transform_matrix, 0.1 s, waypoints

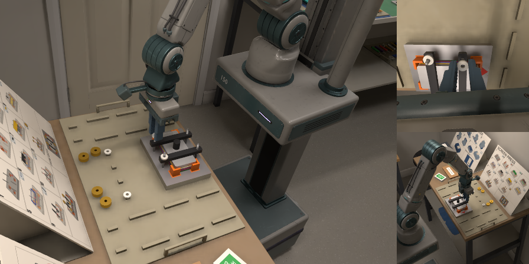R 496 78 92, 0 0 -100, -1 -100 0, 17. Base. Camera 878 689 746, -49 -57 -66, -83 54 14
matrix: 1.000 -0.010 0.002 0.496 -0.010 -1.000 0.002 0.078 0.002 -0.002 -1.000 0.092; gripper: 0.017
base: 0.000 0.000 0.000

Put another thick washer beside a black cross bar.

matrix: 1.000 -0.015 0.003 0.496 -0.015 -1.000 0.005 0.078 0.003 -0.005 -1.000 0.074; gripper: 0.013
